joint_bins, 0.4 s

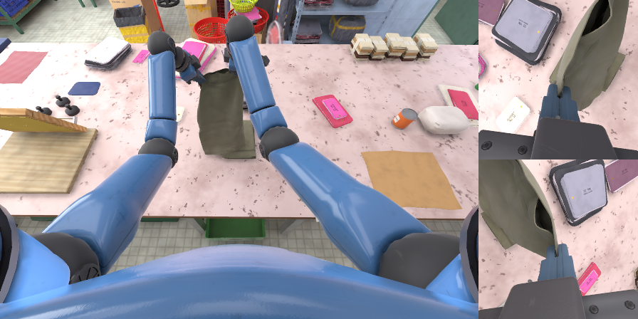R joints -21 56 66 -8 -94 -63, 760 6 512, 49 3 -87, 86 -17 48, 3. L joints 1 48 73 20 -93 -68, 763 152 473, 44 -33 -84, -88 -34 -33, 5. Torso joints 830. Base. Head 0 60. Camera 98 0 990, 50 0 -87, 0 -100 0

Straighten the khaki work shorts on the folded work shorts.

133 118 137 135 141 126 0 123 126 126 119 141 126 1 128 128 128 128 128 128
